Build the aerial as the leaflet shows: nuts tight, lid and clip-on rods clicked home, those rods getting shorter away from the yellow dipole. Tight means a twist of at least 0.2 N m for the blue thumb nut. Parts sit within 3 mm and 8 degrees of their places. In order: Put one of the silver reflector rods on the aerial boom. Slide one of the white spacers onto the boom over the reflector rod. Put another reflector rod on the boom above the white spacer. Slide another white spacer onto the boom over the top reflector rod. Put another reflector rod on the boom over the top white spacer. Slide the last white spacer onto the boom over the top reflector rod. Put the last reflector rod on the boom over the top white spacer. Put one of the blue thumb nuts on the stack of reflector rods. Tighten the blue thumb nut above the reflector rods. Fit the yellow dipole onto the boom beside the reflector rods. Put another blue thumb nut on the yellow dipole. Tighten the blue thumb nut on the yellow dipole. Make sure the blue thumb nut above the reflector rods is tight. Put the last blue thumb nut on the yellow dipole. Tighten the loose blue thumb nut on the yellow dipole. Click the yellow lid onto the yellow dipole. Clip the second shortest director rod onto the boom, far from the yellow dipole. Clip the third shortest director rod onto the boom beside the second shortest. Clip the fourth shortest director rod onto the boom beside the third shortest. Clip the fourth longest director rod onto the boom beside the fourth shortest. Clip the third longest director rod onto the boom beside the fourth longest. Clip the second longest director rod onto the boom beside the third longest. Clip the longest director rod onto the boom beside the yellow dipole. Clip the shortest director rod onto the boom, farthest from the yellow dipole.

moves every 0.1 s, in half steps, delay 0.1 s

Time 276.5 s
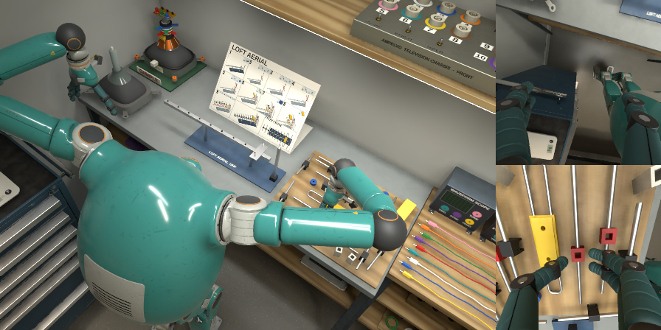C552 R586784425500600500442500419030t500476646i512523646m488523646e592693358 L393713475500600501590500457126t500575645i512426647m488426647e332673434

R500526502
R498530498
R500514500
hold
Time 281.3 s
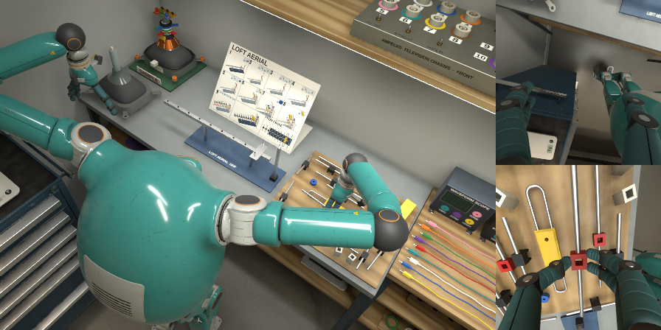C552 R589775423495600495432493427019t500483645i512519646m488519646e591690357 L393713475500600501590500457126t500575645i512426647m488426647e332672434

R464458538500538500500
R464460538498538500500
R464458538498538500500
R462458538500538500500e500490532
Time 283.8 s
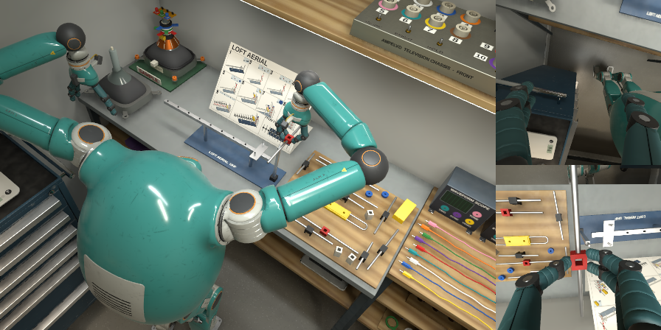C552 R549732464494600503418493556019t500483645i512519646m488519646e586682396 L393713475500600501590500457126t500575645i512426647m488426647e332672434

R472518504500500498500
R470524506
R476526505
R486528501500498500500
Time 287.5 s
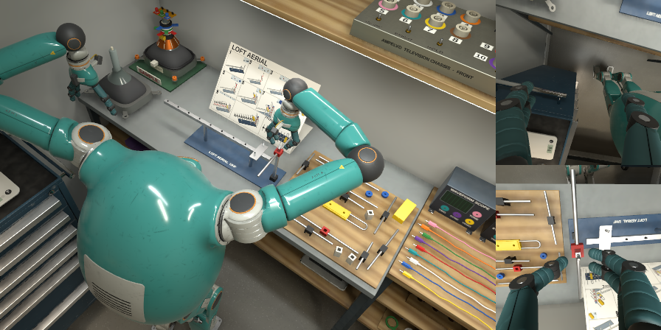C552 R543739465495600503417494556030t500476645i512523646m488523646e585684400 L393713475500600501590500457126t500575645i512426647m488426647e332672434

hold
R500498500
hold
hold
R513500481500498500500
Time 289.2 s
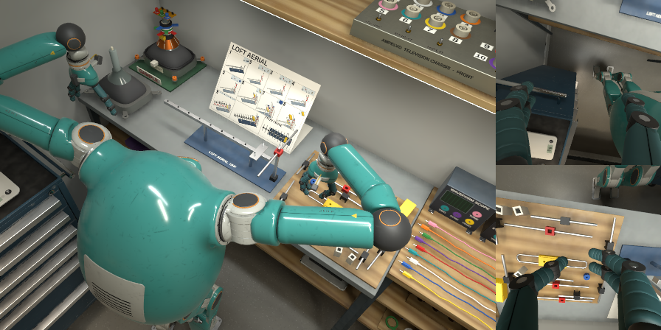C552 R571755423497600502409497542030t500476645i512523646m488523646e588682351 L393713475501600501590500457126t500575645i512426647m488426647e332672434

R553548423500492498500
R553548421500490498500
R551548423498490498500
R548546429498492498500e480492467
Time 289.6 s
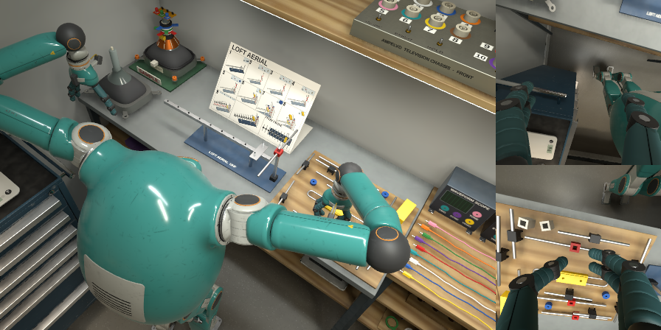C552 R583766406498600501407498536030t500476645i512523646m488523646e582677337 L393713475501600501590500457126t500575645i512426647m488426647e332672434

R544542437498494498500
R533530452500496498500
R522520465500496498500
R513510483
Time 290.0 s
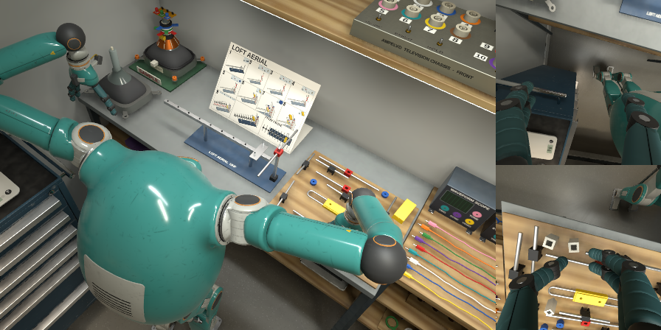C552 R592775392499600500405499531030t500476645i512523646m488523646e578675331 L393713475500600501590500457126t500575645i512426647m488426647e332672434

R504504494
hold
hold
R500500502498508500500
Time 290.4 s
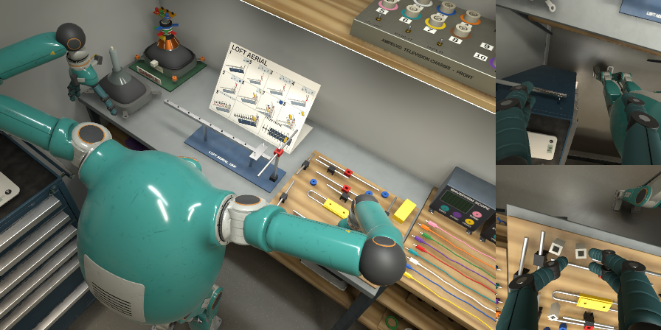C552 R593776390500600500405500530030t500476645i512523646m488523646e577675331 L393713475500600501590500457126t500575645i512426647m488426647e332672434

R500500502500518500500
R500500500500526500500
R498500500500530500500
R498500502500532500500
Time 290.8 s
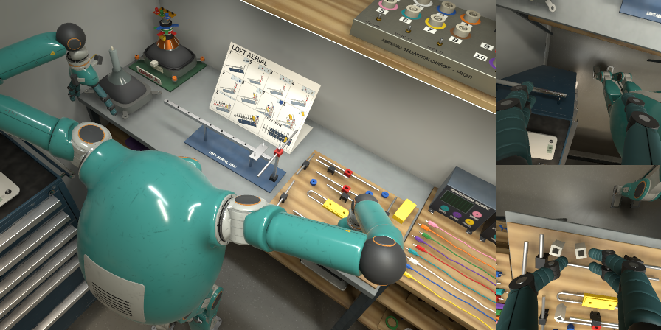C552 R593776390500600500409500541030t500476645i512523646m488523646e578675331 L393713475500600501590500457126t500575645i512426647m488426647e332672434

R500500502500532500500
R500500500500532500500
R500502500500532500500
R498502500500530500500
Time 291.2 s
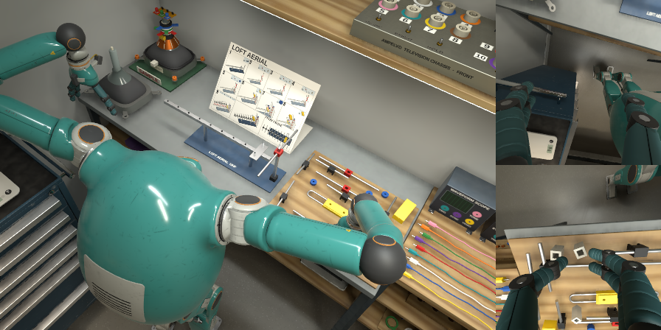C552 R593776390500600500422500562030t500476645i512523646m488523646e578675331 L393713475500600501590500457126t500575645i512426647m488426647e332672434

R498500500500530500500
R500500500500532500500
R500500500500532500500
R500502502500532500500
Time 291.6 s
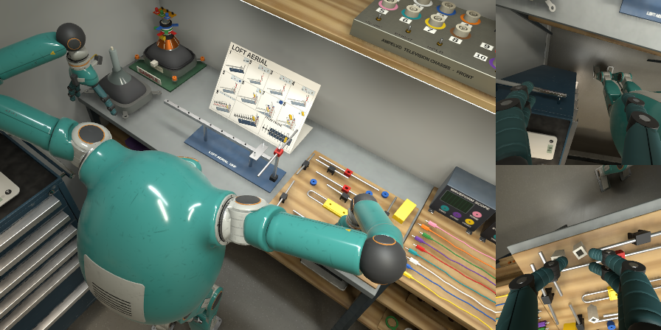C552 R593777390500600500438500579030t500476645i512523646m488523646e578675331 L393713475500600501590500457126t500575645i512426647m488426647e332672434

R500500502500530500500
R500500500500530500500
R498500500500532500500
R498502500500532500500
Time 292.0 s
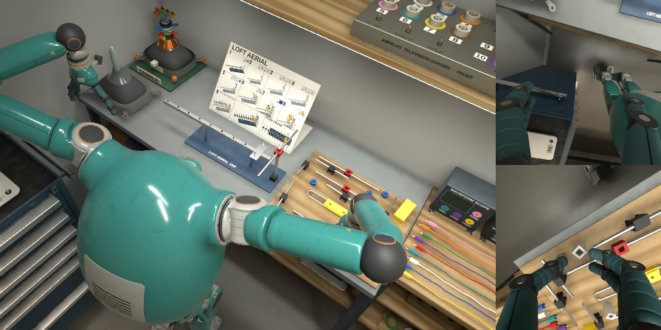C552 R593777390500600500458500591030t500476645i512523646m488523646e578675332 L393713475500600501590500457126t500575645i512426647m488426647e332672434

R500502500500532500500
R500500500500532500500
R498500502500530500500
R498500502500530500500
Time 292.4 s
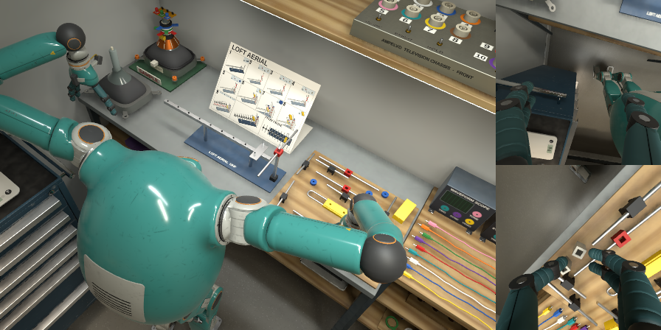C552 R593777390500600500482500598030t500476645i512523646m488523646e578675332 L393713475500600501590500457126t500575645i512426647m488426647e332672434

R500500500500532500500
R500500500500532500500
R500502500500532500500e500506496
R498502502500530500500
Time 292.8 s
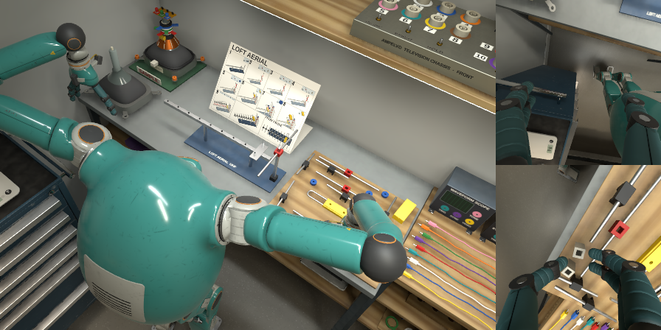C552 R593777390500600500505500600030t500476645i512523646m488523646e578675332 L393713475500600501590500457126t500575645i512426647m488426647e332672434

R498502502500530500500
R500502500500526500500
R500508500500520500500
R500522500500512500500
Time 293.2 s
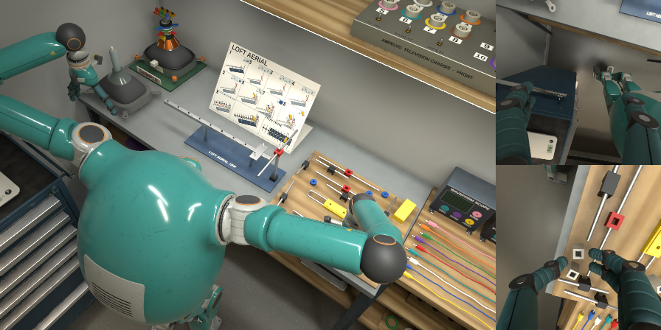C552 R592777391500600500527500596030t500476645i512523646m488523646e578676332 L393713475500600501590500457126t500575645i512426647m488426647e332672434

R500534500
R500538500
R500534500
R498520500
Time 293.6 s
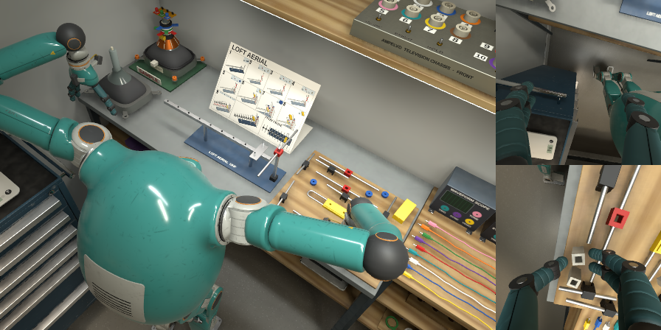C552 R592784391500600500532500595030t500476645i512523646m488523646e581678335 L393713475500600501590500457126t500575645i512426647m488426647e332672434

R500506500
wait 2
Rt500503500i500497500m500497500
Rt500504500i500496500m500496500
hold
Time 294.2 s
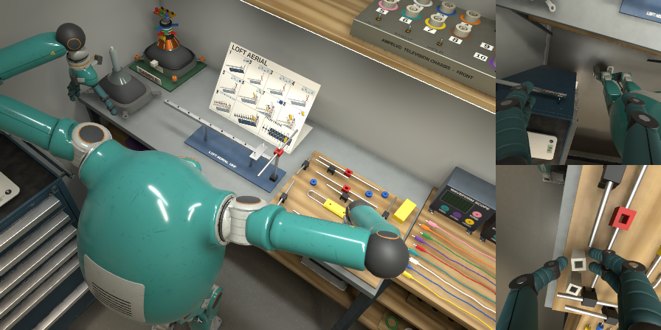C552 R592786391500600500532500595030t500476645i512523646m488523646e582679336 L393713475500600501590500457126t500575645i512426647m488426647e332672434

Rt500504500i500496500m500496500
Rt500504500i500496500m500496500
Rt500501500i500499500m500499500
Rt500503500i500498500m500498500
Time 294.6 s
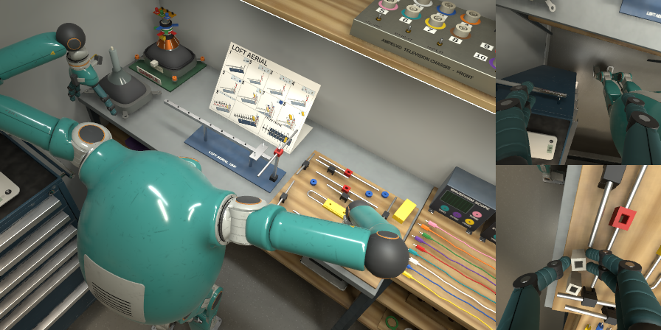C552 R592786391500600500532500595020t500481645i512518646m488518646e582679336 L393713475500600501590500457126t500575645i512426647m488426647e332672434

Rt500507497i500494498m500495498
Rt500512495i500490497m500491497
hold
R500498500m500491497
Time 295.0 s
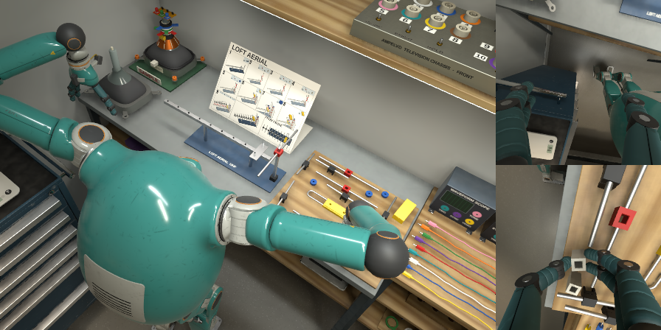C552 R592786391500600500532500595016t500483644i512516646m488516646e582679336 L393713475500600501590500457126t500575645i512426647m488426647e332672434

R500488500t500510497
R500476500t500506498i500494498m500495498
R500466500m500495499
R498460500
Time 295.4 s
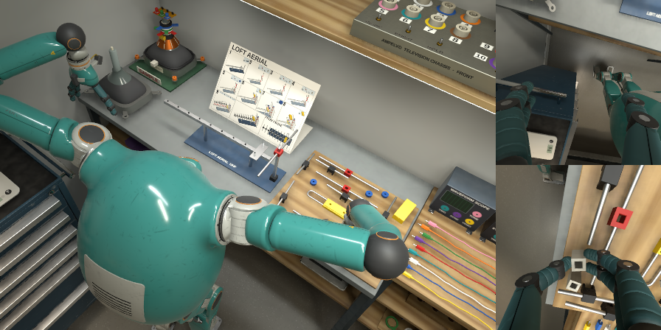C552 R592784391500600500532500595015t500484644i512516646m488516646e581678335 L393713475500600501590500457126t500575645i512426647m488426647e332672434

R500464500
R500474500
R500486500
hold
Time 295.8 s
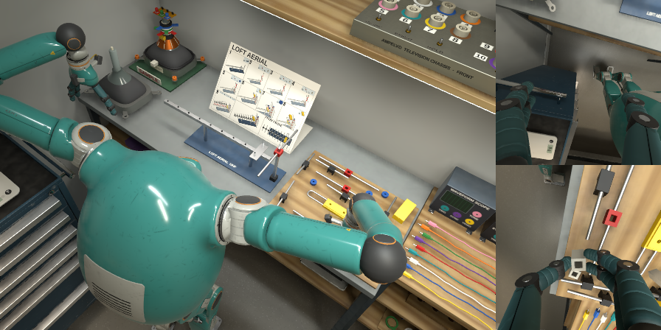C552 R592776391500600500532500595016t500483644i512516646m488516646e578675332 L393713475500600501590500457126t500575645i512426647m488426647e332672434

hold
hold
R496494508500492500500
R489490517500482500500
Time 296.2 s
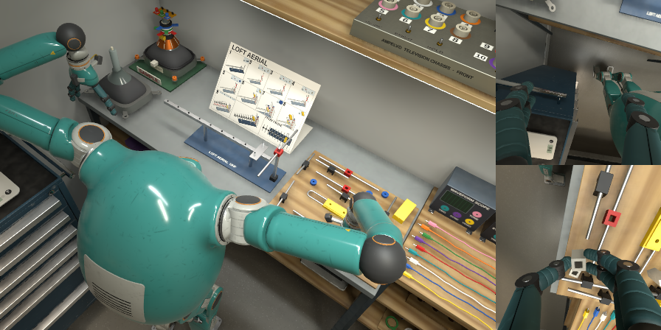C552 R592776391500600500531500595016t500483644i512516646m488516646e577675331 L393713475500600501590500457126t500575645i512426647m488426647e332672434

R484484525500474500500
R480480531500468500500
R478478533500464502500
R478478535500462502500
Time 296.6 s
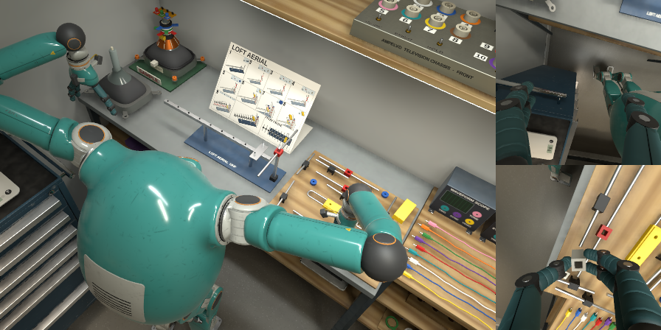C552 R588772396500600500511500599016t500483644i512516646m488516646e579675333 L393713475500600501590500457126t500575645i512426647m488426647e332672434

R478480533500462500500
R476480533500464500500
R478478535500464502500
R478478535500464502500
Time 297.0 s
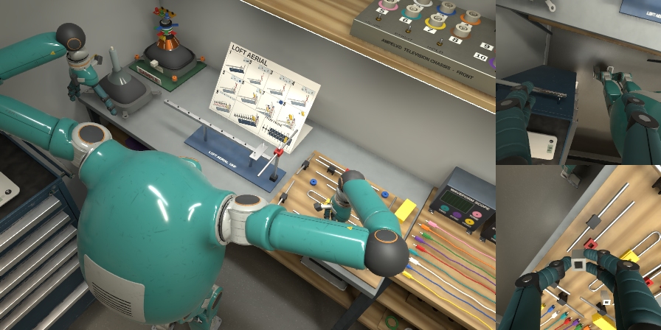C552 R584767404500600500483500599016t500483644i512516646m488516646e581677336 L393713475500600501590500457126t500575645i512426647m488426647e332672434

R478478533500462500500
R478478533500462500500
R478478533500464502500
R478478535500464502500
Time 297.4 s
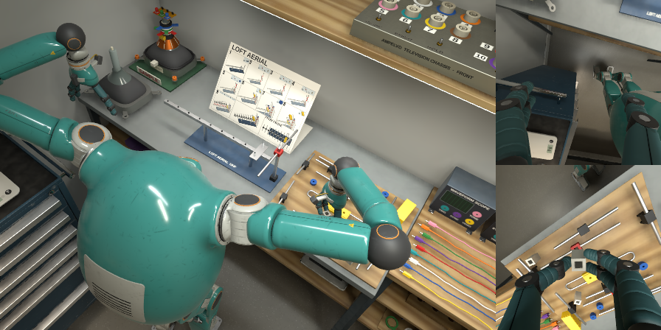C552 R579762411499600499456500590016t500483644i512516646m488516646e584679340 L393713475500600501590500457126t500575645i512426647m488426647e332672434

R478478535502464500500
R476480533500464500500
R476478535500462500500
R478478535500462500500
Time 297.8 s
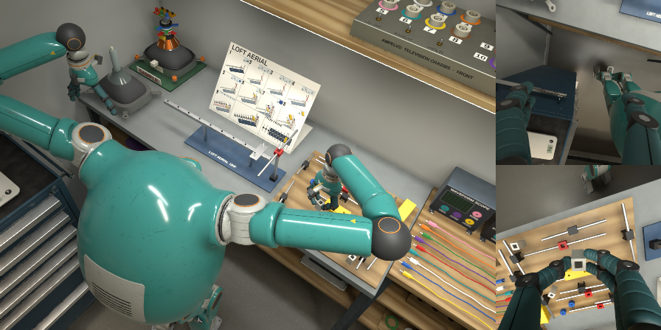C552 R574758418499600499433500574016t500483644i512516646m488516646e587681347 L393713475500600501590500457126t500575645i512426647m488426647e332672434

R478478535500464502500
R478478533500464502500e508500537
R478478533500464500500
R478478535500464500500
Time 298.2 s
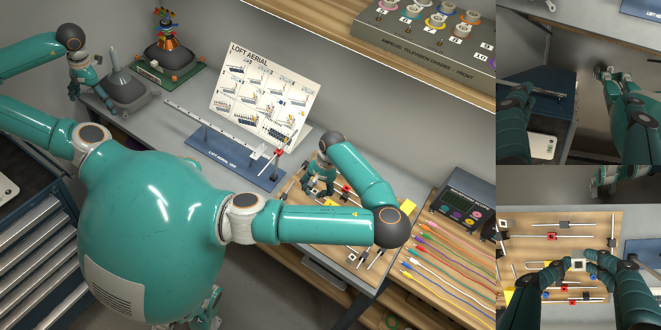C552 R569753426499600499415500552016t500483644i512516646m488516646e589683354 L393713475500600501590500457126t500575645i512426647m488426647e332672434

R476482533500464502500
R478478533502464502500
R478478533502462500500
R478478535500462500500
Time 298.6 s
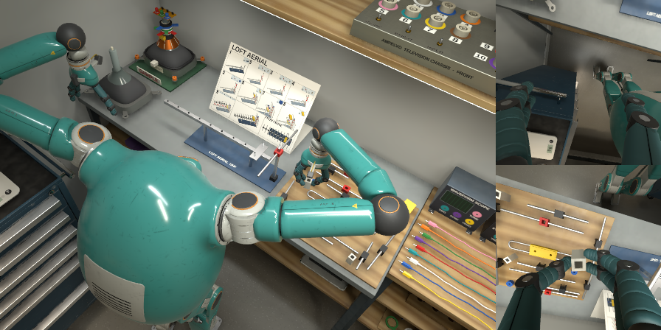C552 R564748433498600499404499527016t500483644i512516646m488516646e590684363 L393713475500600501590500457126t500575645i512426647m488426647e332672434

R478478535500464500500
R478478533500464500500
R478478533500464502500
R476480533500464502500
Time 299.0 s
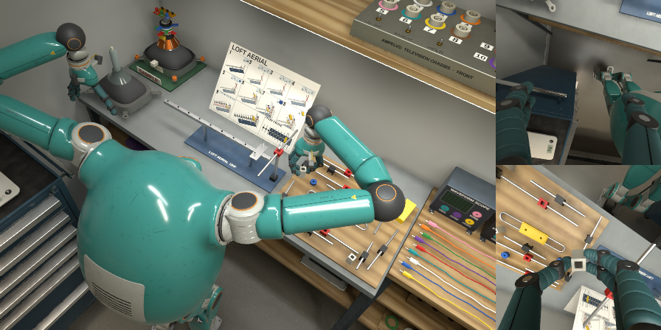C552 R559743440499600498400499499016t500483644i512516646m488516646e591684372 L393713475500600501590500457126t500575645i512426647m488426647e332672434

R478478535502462500500
R478478535502462500500t500506498m500494497
R478478533500464502500e491494544
R476478533500464502500
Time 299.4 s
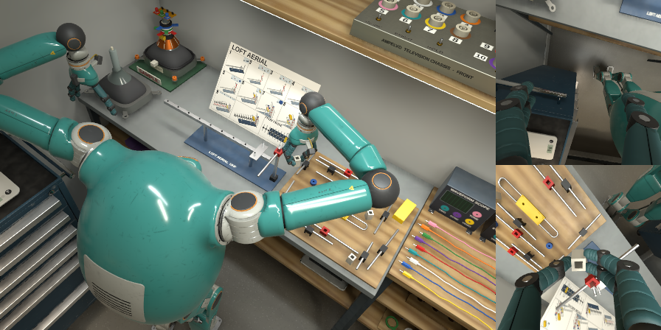C552 R554738448498600498404498471016t500483645i512516646m488516646e590685382 L393713475500600501590500457126t500575645i512426647m488426647e332672434

R476480533500464500500
R478480533502464500500
R478478533502464500500
R478478533500464502500
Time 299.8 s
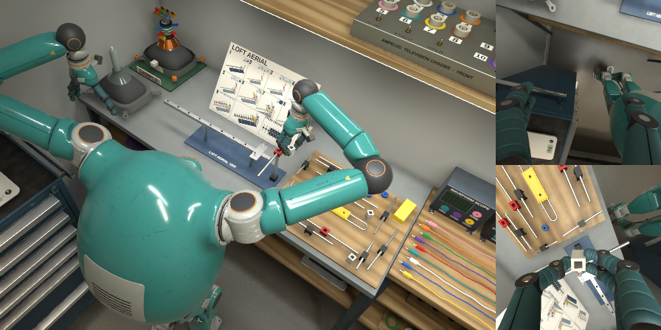C552 R550734455498600498416498446016t500483645i512516646m488516645e588684391 L393713475500600501590500457126t500575645i512426647m488426647e332672434

R478480535500464502500
R478480535502464500500
R480480531502466500500
R482482527500470500500
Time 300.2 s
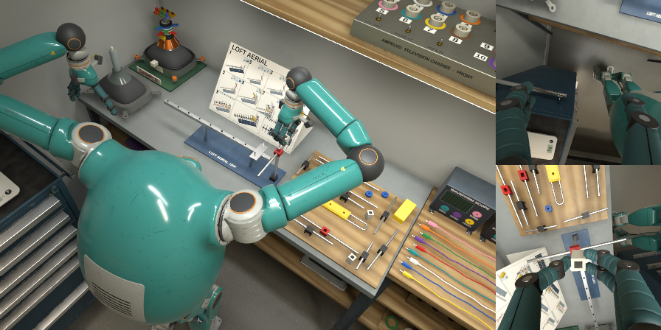C552 R545729462498600498433497426016t500483645i512516646m488516645e585684400 L393713475500600501590500457126t500575645i512426647m488426647e332672434

R485488521500476502500
R489492513502484500500
R496494508502492500500
hold
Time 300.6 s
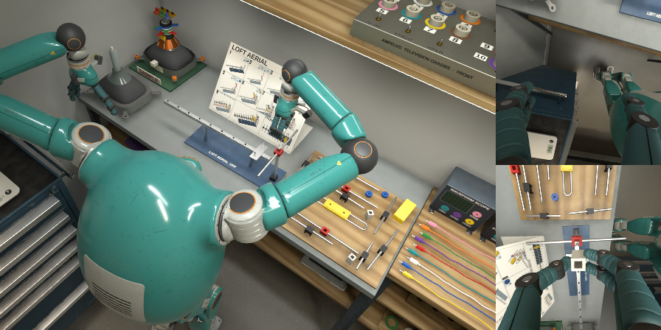C552 R542727466498600498446497416016t500483645i512516646m488516645e582684406 L393713475500600501590500457126t500575645i512426647m488426647e332672434

hold
hold
R502518496500500498500e502500496
R504534496498498494500m500495499e502504498
R504538496498498494500
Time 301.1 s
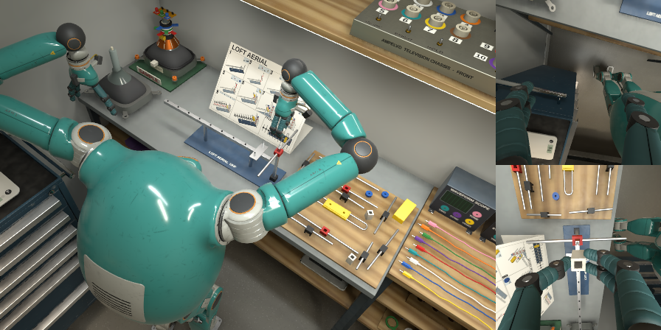C552 R542728466498600498446497416016t500483645i512516646m488516645e582684406 L393713475500600501590500457126t500575645i512426647m488426647e332672434

R502536496500498494500
R500534498
R500530500
R500528500
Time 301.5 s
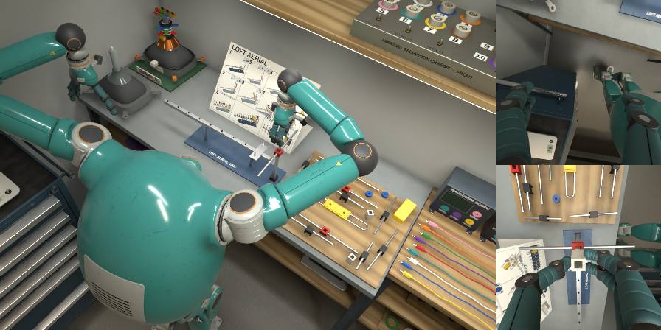C552 R543736465503600498447499415016t500483645i512516646m488516646e583687406 L393713475500600501590500457126t500575645i512426647m488426647e332672434

R500524500
R500522500
R500520500
hold
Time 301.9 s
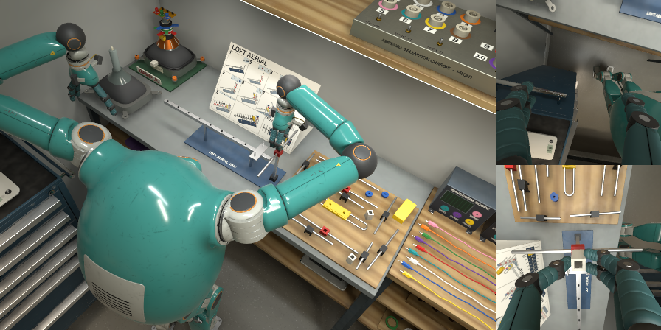C552 R543741465503600497447499415016t500483645i512516646m488516646e583689406 L393713475500600501590500457126t500575645i512426647m488426647e332672434

hold
hold
R502510498506500506500t500511496i500490496m500491497
R502520498509500515500t500513495i500489496m500490496
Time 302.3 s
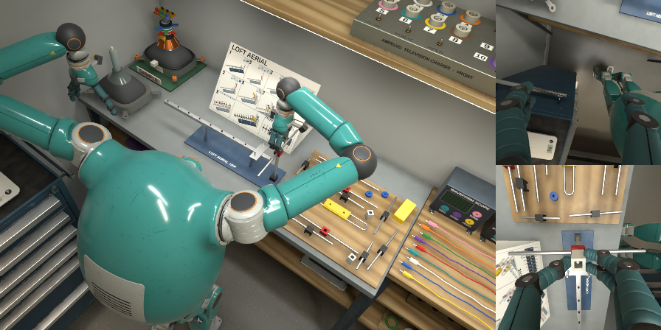C552 R543743465503600498448499415016t500483645i512516646m488516646e584690406 L393713475500600501590500457126t500575645i512426647m488426647e332672434

R504528498511500519500
R504534498513502521500t500514495i500489496m500489496
R504538498513500523500t500516493i500487495m500488495
R504538496513500523500t500518492i500485494m500486494
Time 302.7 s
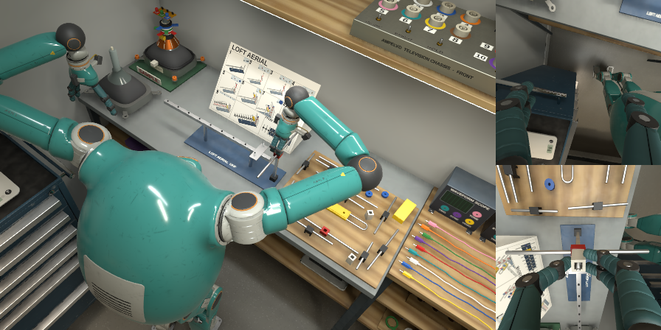C552 R543748465490599506447500415014t500484644i512515645m488515645e587694398 L393713474500600501590500457126t500575645i512426647m488426647e332672434

R504540496515500523500t500519492m500485494
R504540496515500523500m500484494e513518457
R504540496513500523500t500520491
R504542498513502521500
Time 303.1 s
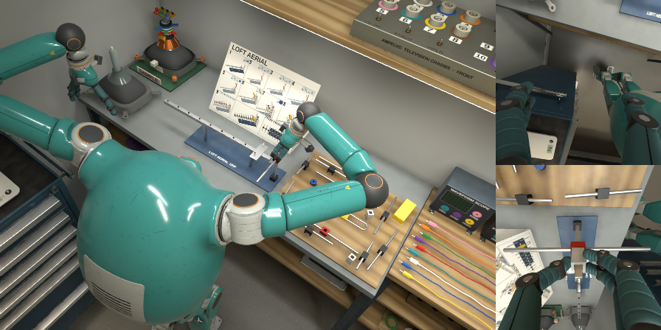C552 R543755465474595516448500415014t500484644i512514645m488515646e591699389 L393713474500600501590500457126t500575645i512426647m488426647e332672434

R502554498509502517500
R500566498505500510500t500518492i500487496m500485493
R500578500
R498582500t500517493i500489497m500486494
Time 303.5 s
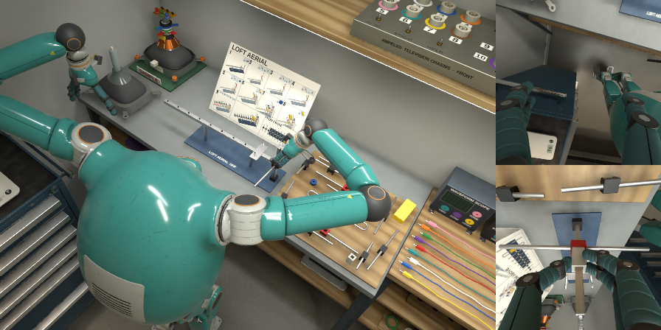C552 R544764465463590523447500415013t500484644i512514644m488515646e592704383 L393713474500600501590500457126t500575645i512426647m488426647e332672434

R498576498
R498566498
R498554500
R498542500
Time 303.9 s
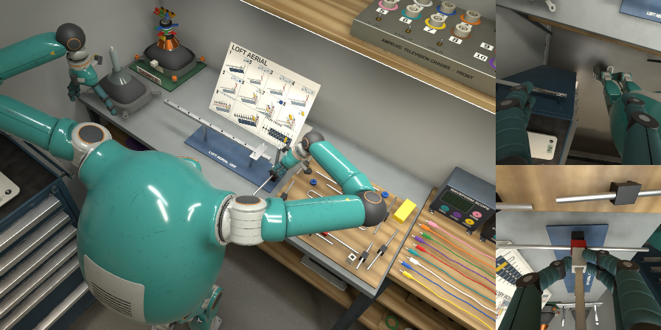C552 R544778465463590523448500415013t500484644i512513644m488515646e592711383 L393713474500600501590500457126t500575645i512426647m488426647e332672434

R496530500
Rm500487495
R496522500
hold
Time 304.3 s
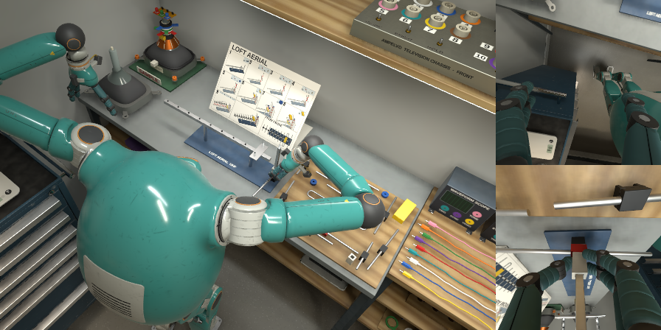C552 R544780465463590523448500415012t500485644i512514644m488515646e592713383 L393713474500600501590500457126t500575645i512426647m488426647e332672434

Rt500512495i500491498m500490497
Rt500504498i500497499m500496499
Rt500499500i500501500m500501500
Rt500498500i500502500m500502500
Rt500497500i500504502m500504500
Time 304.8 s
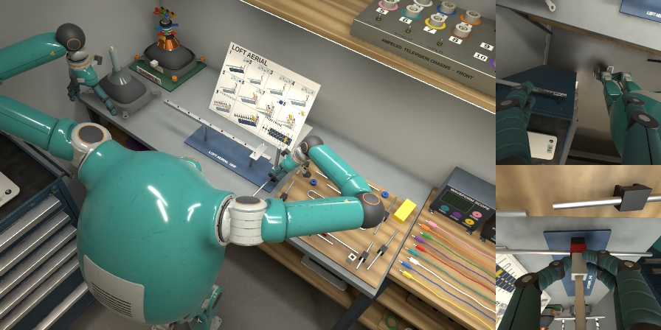C552 R544781465463590523447500415015t500483644i512513643m488516646e592713384 L393713474500600501590500457126t500575645i512426647m488426647e332672434

Ri500505503
Rt500498500i500506504
Ri500507504
R500512500i500508505
R502492498i500509505e502488496
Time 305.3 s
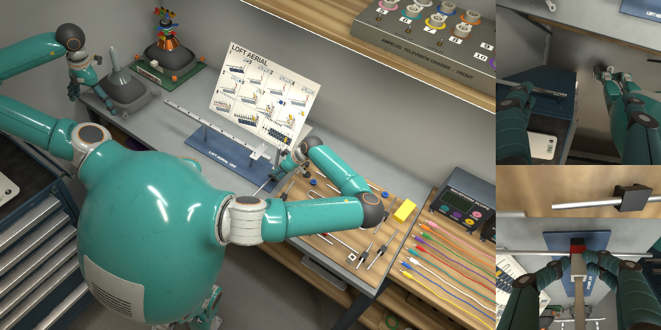C552 R544781465463590523447500415019t500480644i512513641m488519646e592713384 L393713474500600501590500457126t500575645i512426647m488426647e332672434

R506466494i500510506e502474494
R508430494496500492500m500501500e502456496
R510406493491500483500t500498500i500501500m500502500e500444508
R510398493483500477500t500497501m500502501
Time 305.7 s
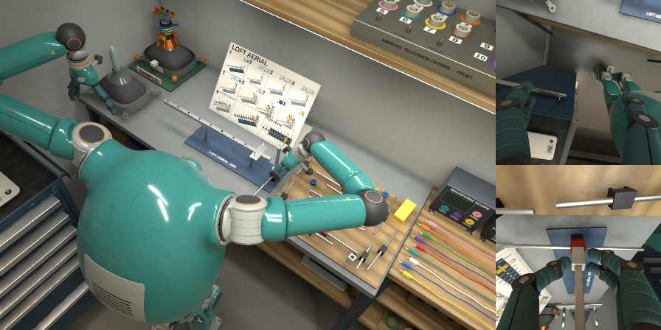C552 R545774464465591522447500415024t500480644i512522647m488520646e592708383 L393713475500600501590500457126t500575645i512426647m488426647e332672434

R510396493480500473500m500502501
R510394495480500469500
R508396494480500469500i500501500
R506406494482500473500
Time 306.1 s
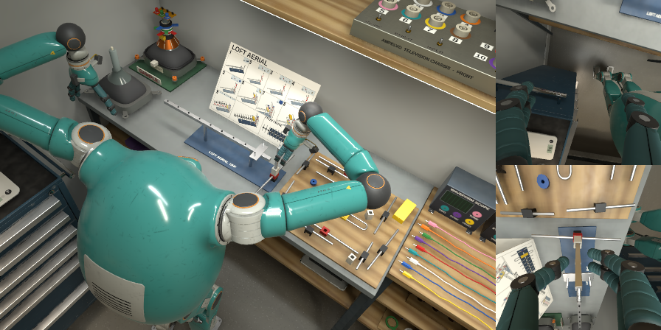C552 R548751462484598510447500415028t500477645i512521646m488522647e590695390 L393713475500600501590500457126t500575645i512426647m488426647e332672434

R506416494483498477500
R506436496489498483500t500499500e482460527
R504456500494500492500
R502478500
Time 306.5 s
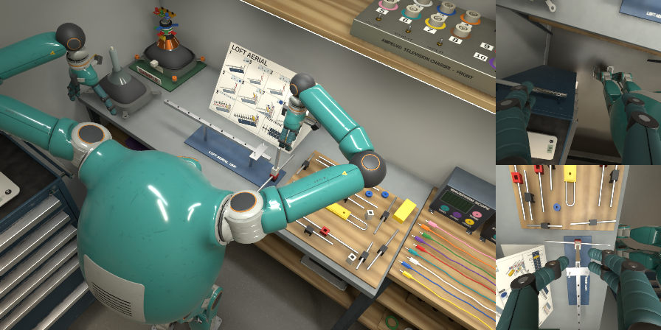C552 R550733461501600499448500415028t500477645i512522646m488522647e586686398 L393713475500600501590500457126t500575645i512426647m488426647e332672434

hold
hold
hold
hold
B504499498
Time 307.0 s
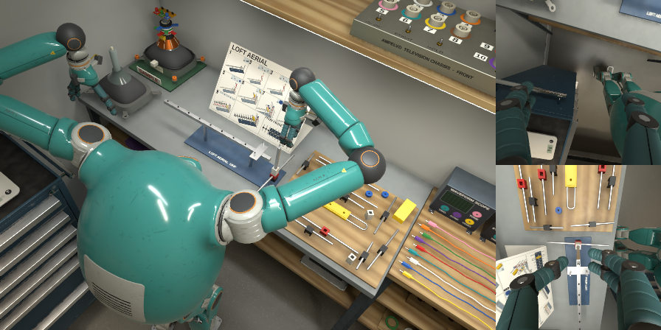C552 R550730461502600498447499415029t500476645i512522646m488522647e586684398 L393713475500600501590500457126t500575645i512426647m488426647e332672434

B515498494
R502502502 B525497491
B526497491
B516498494
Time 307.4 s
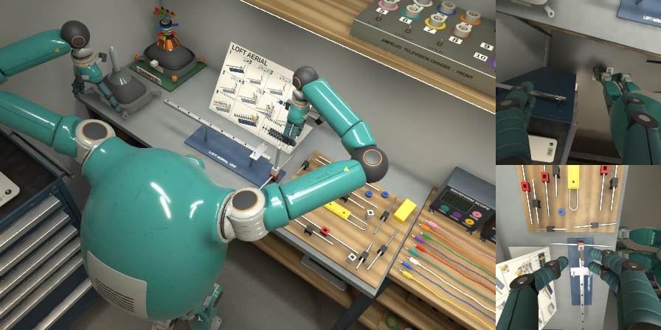C552 R554729463503600498446500416029t500476645i512522646m488522647e589684401 L397712479501600501589500455126t500575645i512426647m488426647e336672440

hold
hold
hold
hold
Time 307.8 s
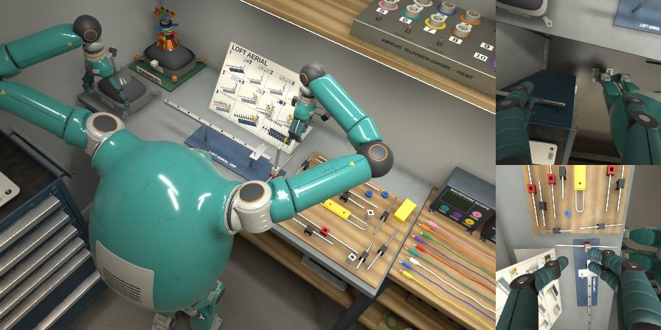C552 R557729466502600498445499416029t500476645i512522646m488522647e591684403 L400712484500600501589500454126t500575645i512426647m488426647e339672445

hold
hold
hold
hold
